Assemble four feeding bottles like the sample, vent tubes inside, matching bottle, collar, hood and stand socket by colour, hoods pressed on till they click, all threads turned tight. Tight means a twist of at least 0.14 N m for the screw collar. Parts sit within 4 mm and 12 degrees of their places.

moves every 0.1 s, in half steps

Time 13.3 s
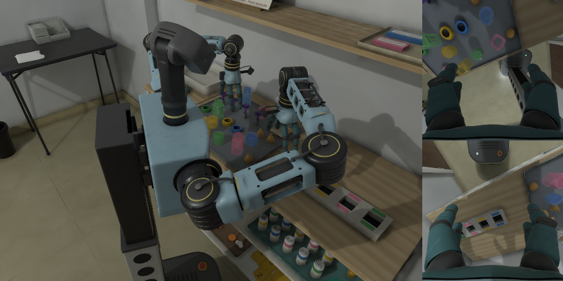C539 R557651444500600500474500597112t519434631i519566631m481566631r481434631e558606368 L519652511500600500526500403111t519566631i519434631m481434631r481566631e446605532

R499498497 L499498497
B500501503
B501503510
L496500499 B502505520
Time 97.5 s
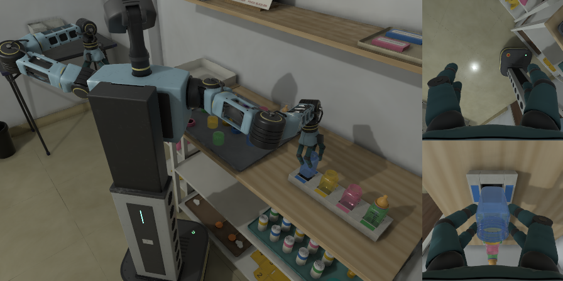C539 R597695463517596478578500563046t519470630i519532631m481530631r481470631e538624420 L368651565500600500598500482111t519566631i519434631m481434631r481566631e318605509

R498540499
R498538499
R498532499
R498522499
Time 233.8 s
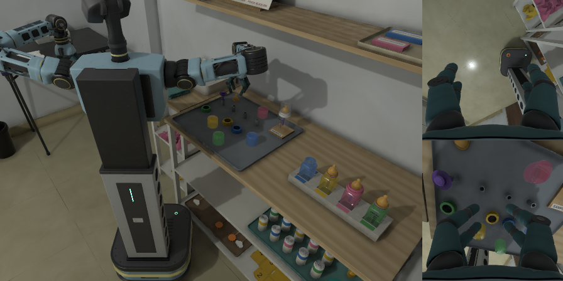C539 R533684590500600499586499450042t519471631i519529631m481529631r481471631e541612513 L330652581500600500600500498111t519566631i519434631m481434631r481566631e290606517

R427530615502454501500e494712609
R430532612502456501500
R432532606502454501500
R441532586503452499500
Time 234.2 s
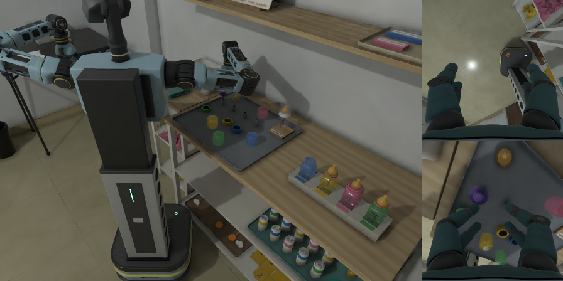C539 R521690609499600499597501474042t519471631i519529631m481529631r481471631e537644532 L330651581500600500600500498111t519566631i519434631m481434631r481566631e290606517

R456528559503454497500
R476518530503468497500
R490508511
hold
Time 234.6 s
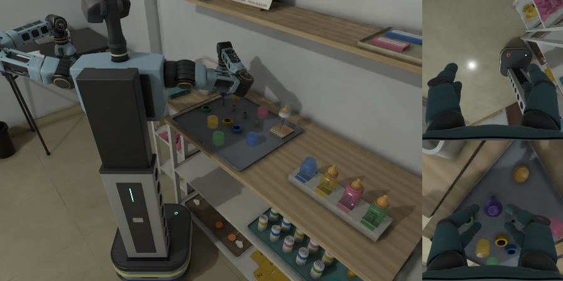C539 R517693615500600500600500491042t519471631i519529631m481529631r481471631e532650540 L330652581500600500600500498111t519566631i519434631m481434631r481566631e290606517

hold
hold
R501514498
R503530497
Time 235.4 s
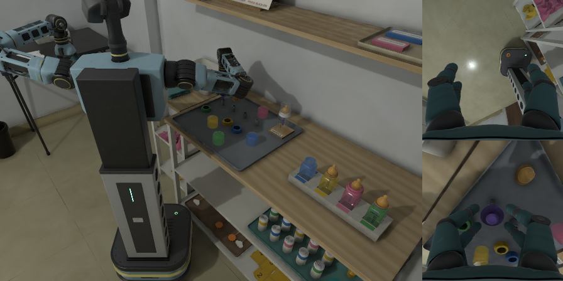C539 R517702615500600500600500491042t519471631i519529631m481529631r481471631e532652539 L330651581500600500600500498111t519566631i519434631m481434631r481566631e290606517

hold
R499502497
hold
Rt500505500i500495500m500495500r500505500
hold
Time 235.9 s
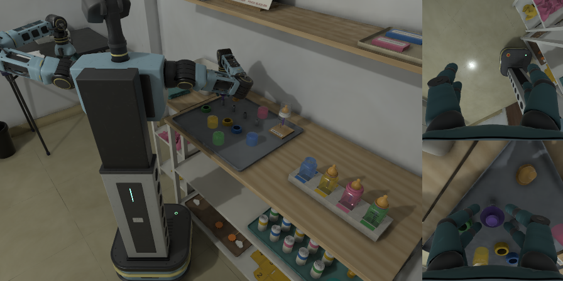C539 R517702615500600500600500491041t519472631i519528631m481528631r481472631e532652539 L330652581500600500600500498111t519566631i519434631m481434631r481566631e290606517

Rt500506500i500495500m500494500r500505500
Rt500506500i500495500m500494500r500505500
Ri500495500m500495500r500505500
Rt500503499i500495499m500495499r500505499
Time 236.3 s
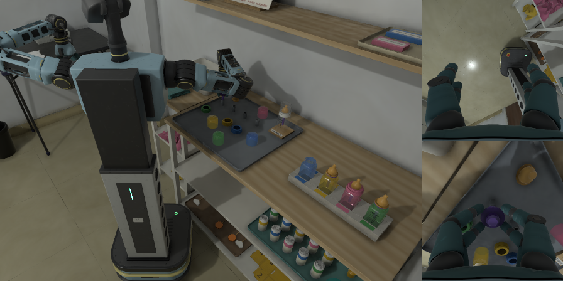C539 R517702615500600500600500491027t519479631i519522631m481521631r481478631e532652539 L330652581500600500600500498111t519566631i519434631m481434631r481566631e290606517

Rt500507498i500490497m500490497r500510497
Rt500510496i500485495m500484494r500515495
Ri500485495
Rm500487495
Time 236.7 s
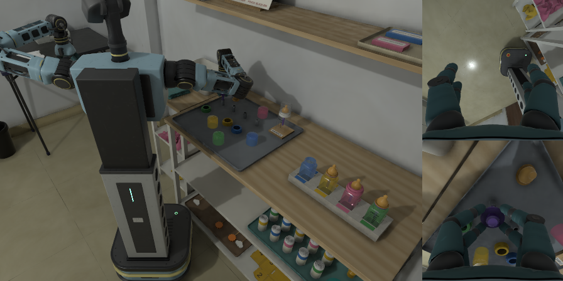C539 R517702615500600500600500491022t519481630i519520631m481519630r481481630e532652539 L330652581500600500600500498111t519566631i519434631m481434631r481566631e290606517

Ri500487496r500512496
Rt499507498
Rr500513496
hold
R501496498
R501478498
R501454498
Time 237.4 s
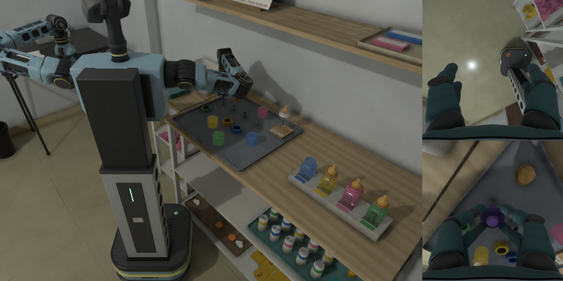C539 R517701615500600500600500491022t519481630i519520631m481519630r481481630e532652539 L330652581500600500600500498111t519566631i519434631m481434631r481566631e290606517

R504420495t500506499i500490497m500490497r500510497
R511398487t500504499i500492498m500493498r500507498
R532394466i500491497r500508497
R556410443t499506498m500491497r500509497
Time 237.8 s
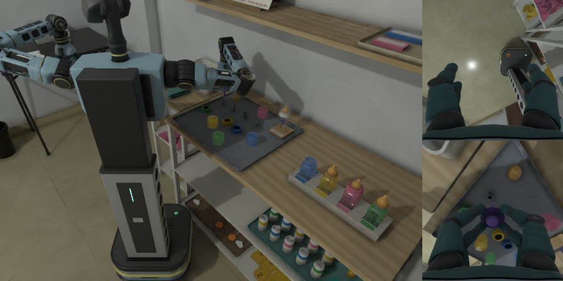C539 R520684612500600501600500491023t519481631i519520631m481519630r481480631e534647539 L330652581500600500600500498111t519566631i519434631m481434631r481566631e290606517

R578436422i500490497r500510497
R590458410497500501500m500490497
R594476404
R593484402e511320394
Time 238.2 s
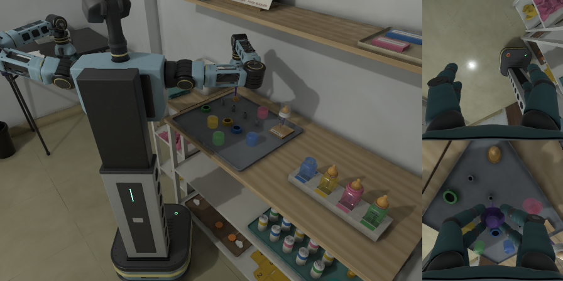C539 R536678597500600500600500491023t519481631i519520631m481519630r481480631e541631523 L330651581500600500600500498111t519566631i519434631m481434631r481566631e290606517

R589486401e488328408
R588486398
R591486395
R590488392
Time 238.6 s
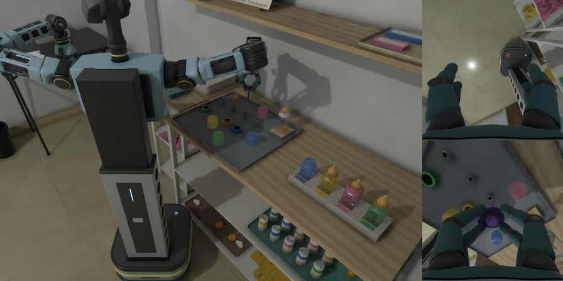C539 R551676580500600500600500491023t519481631i519520631m481519630r481480631e538605508 L330652581500600500600500498111t519566631i519434631m481434631r481566631e289607517

R586490391
R582490390
R576490388
R573490385
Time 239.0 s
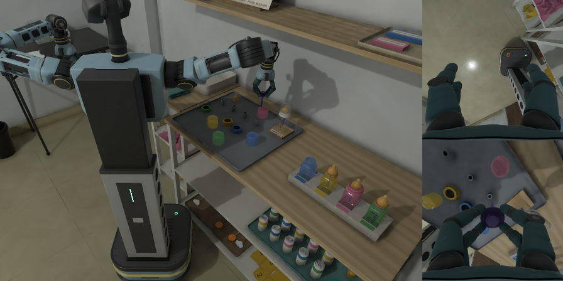C539 R565674561499600500600501491023t519481631i519520631m481519630r481480631e533597496 L330651581500600500600500498111t519566631i519434631m481434631r481566631e289607517

R569490384
R566490382
R562490379
R559490378
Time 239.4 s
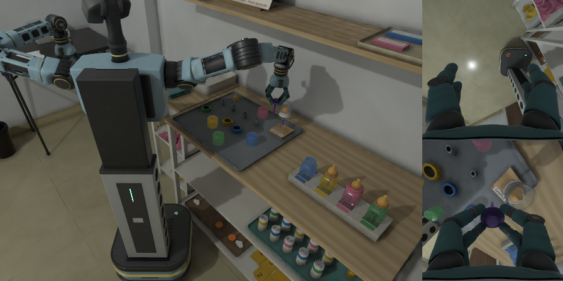C539 R576673541499600501600501491023t519481631i519520631m481519630r481480631e528595487 L330651581500600500600500498111t519566631i519434631m481434631r481566631e289607517

R553490376
R549490375
R546490372
R544490371
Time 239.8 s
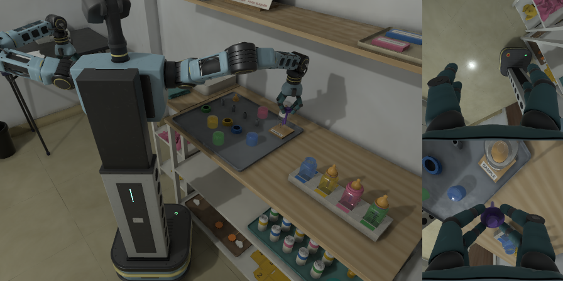C539 R584671522499600501600501491023t519481631i519520631m481519630r481480631e524596479 L330651581500600500600500498111t519566631i519434631m481434631r481566631e289607517

R540490370
R536490371
R532490369
R530492369
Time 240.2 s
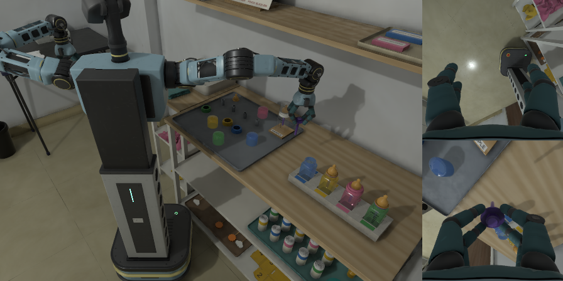C539 R591670497499600501600501491023t519481631i519520631m481519630r481480631e521598473 L330651581500600500600500498111t519566631i519434631m481434631r481566631e289607517

R530492369
R527492370
R524494373
R522498381e509526497
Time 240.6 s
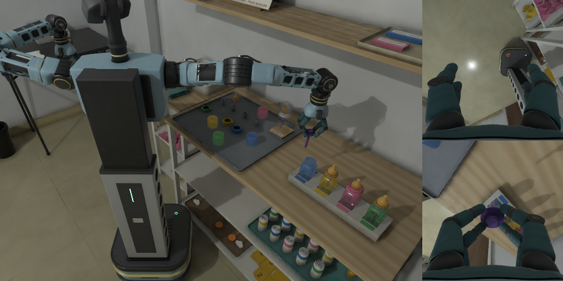C539 R596669474499600501600501491023t519481631i519520631m481519630r481480631e520603470 L330651581500600500600500498111t519566631i519434631m481434631r481566631e289607517

R518506405
R513512433
R507510465
hold
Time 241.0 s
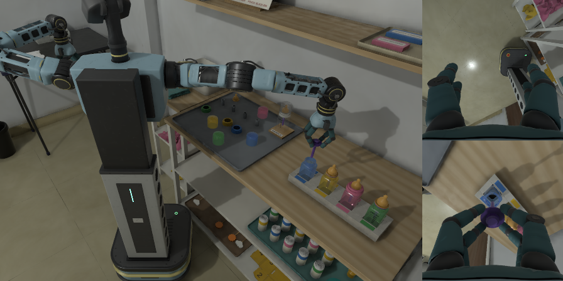C539 R598671463499600500600501491023t519481631i519520631m481519630r481480631e522607470 L330651581500600500600500498111t519566631i519434631m481434631r481566631e289607517

R501500498
hold
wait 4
R499498504
hold
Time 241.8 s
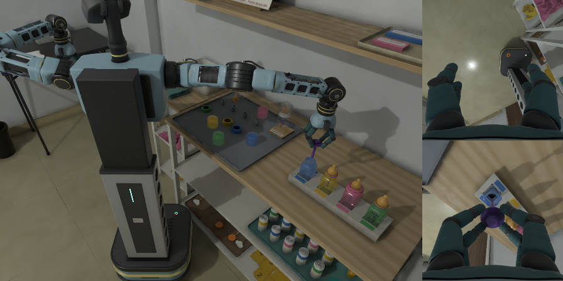C539 R598671463500600500600500491023t519481631i519520631m481519630r481480631e522607470 L330651581500600500600500498111t519566631i519434631m481434631r481566631e289607517

hold
hold
R496516499
R496538499
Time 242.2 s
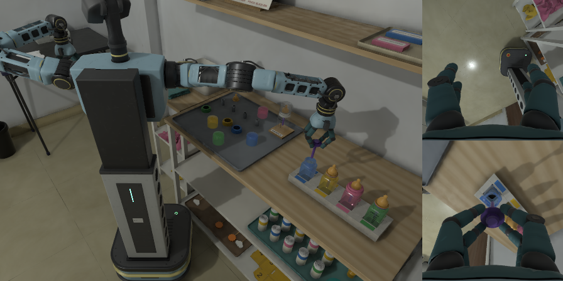C539 R598672463500600500600500491023t519481631i519520631m481519630r481480631e522608470 L330651581500600500600500498111t519566631i519434631m481434631r481566631e289607517

R496568499
R498588499
R500590500
R499578502
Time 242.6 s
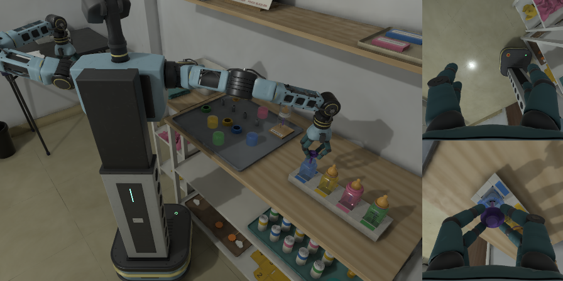C539 R598686463499600500600501491023t519481631i519520631m481519630r481480631e523614469 L330651581500600500600500498111t519566631i519434631m481434631r481566631e289607517

R499558502
R497540501i500489496m500491497
R498522499501500498500
hold
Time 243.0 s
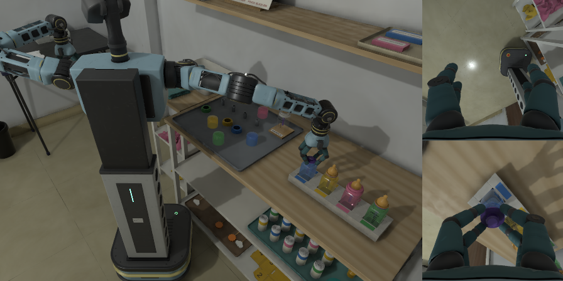C539 R597693463500600500600500491022t519481630i519520630m481519630r481481630e524618469 L330651581500600500600500498111t519566631i519434631m481434631r481566631e289606517

Rt500506498i500489496m500489497r500511496
Rt500507498i500487496m500488496r500512496
Ri500486495m500487496r500513496
Rt499506499i500489497m500490497r500510497
Rt500502500i500496499m500497499r500503499
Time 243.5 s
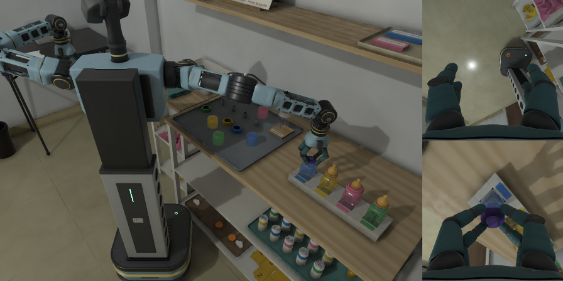C539 R597693463500600500600500491022t519481630i519520630m481519631r481481630e524618468 L330652581500600500600500498111t519566631i519434631m481434631r481566631e289607517

Rt500499500i500501500m500501500r500499500
Rt500497500i500503500m500503500r500497500
Rt500495500i500505500m500505500r500495500
Rt499491500i500508500m500509500r500491501
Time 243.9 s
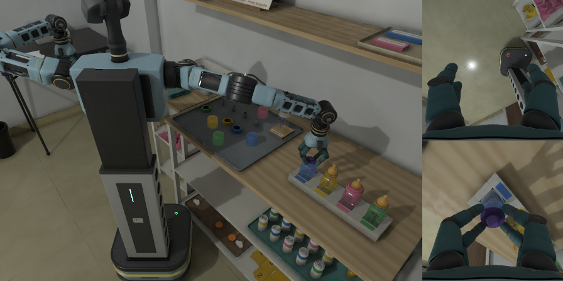C539 R597693463500600500600500491029t519478630i519523631m481522631r481478630e524618468 L330652581500600500600500498111t519566631i519434631m481434631r481566631e289607517

Rt499491500i500509500r500490501
R499498502t499495500i500504500m500505500r500494500
R497494501r500498500
R497476501
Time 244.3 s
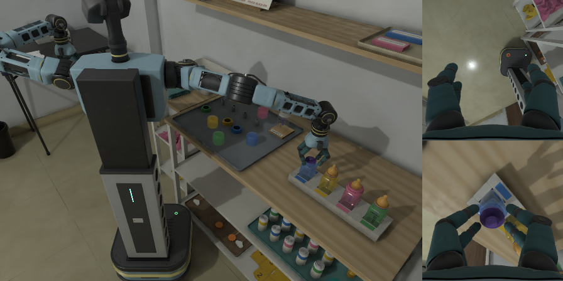C539 R598693463500600500600500491043t518470630i519530631m481529631r481470631e524618468 L330651581500600500600500498111t519566631i519434631m481434631r481566631e289607517

R499454502t500504500i500496500m500496500r500504500
R497424510e493454502
R494404525500502500500t500504500i500496500m500496500r500504500
R488402557t500504500i500496500m500496500r500504500
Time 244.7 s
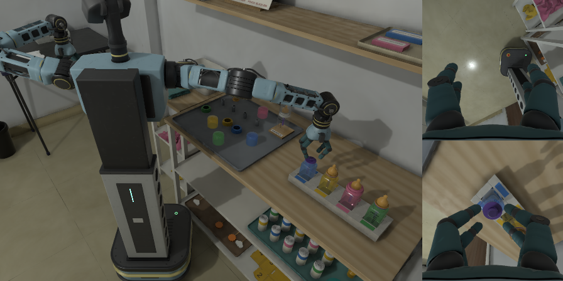C539 R597683464500600500600500491036t518474631i519526631m481526631r481474631e522611468 L330651581500600500600500498111t519566631i519434631m481434631r481566631e289606517

R480418586500504500500t501500500i500499500m500499500r500501500
R474446612t500504500i500493499m500493499r500507499
R472470625502504501500t500501500i500498500m500498500r500502500
R472488632501504503500t500505499i500492498m500492498r500508498
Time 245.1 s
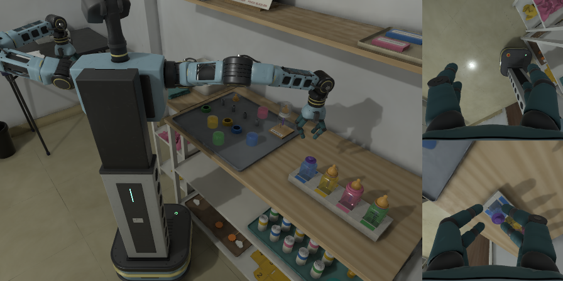C539 R594671481501600499599499489028t519477630i519522630m481522630r481478630e520602470 L330651581500600500600500498111t519566631i519434631m481434631r481566631e289606517

R471498634502504501500t500501500i500498500m500498500r500502500
R469502633502504501500t500505499i500492498m500492498r500508498e511472531
R467502634502504501500t500498501i500503501m500504501r500496501
R465502634502504501500t500498501
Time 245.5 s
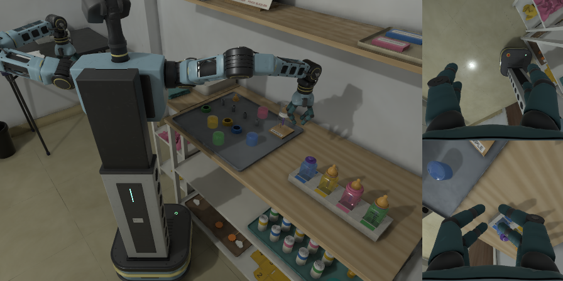C539 R589671504500600499599499487020t519480630i519517629m481517629r481483629e521597475 L330651581500600500600500498111t519566631i519434631m481434631r481566631e289606517

R463502633502504501500
R461502632502504501500i500503501
R460502630502504501500
R458502629502504501500
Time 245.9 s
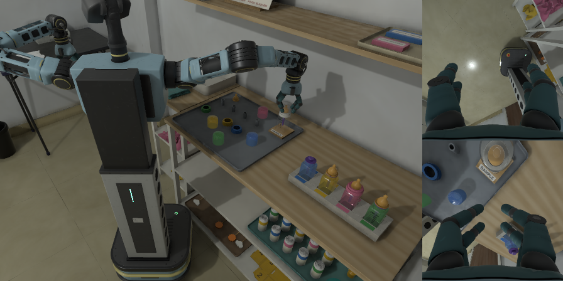C539 R583671527500600499599500484028t519478631i519522631m481522631r481477631e525595482 L330651581500600500600500498111t519566631i519434631m481434631r481566631e289606517

R458502629502504501500
R456500629502504501500
R454500628
R451500625502504501500
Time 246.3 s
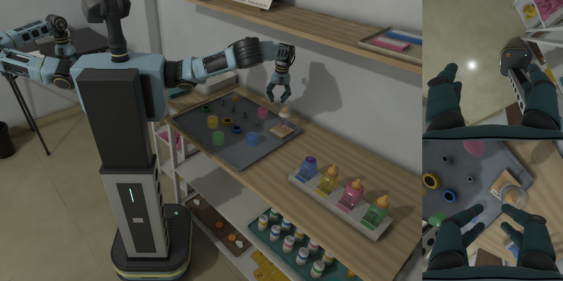C539 R576672549500600499598500482028t519478631i519522631m481523631r481477631e531596491 L330651581500600500600500498111t519566631i519434631m481434631r481566631e289606517

R449502624
R447500624502504501500
R445500623502504501500
R445500623
